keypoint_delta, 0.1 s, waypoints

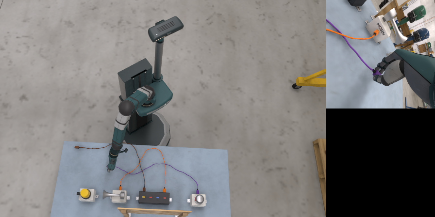R -275 2215 503, -31 95 3, -11 -1 -99, 11, tips 15 31 124, 24 56 126, 6 58 125. Base. Camera 3116, 5 91 41, 100 -5 0

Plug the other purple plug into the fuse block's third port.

R562484484486496492496499514t501514496i499493498m500494498 B500500500
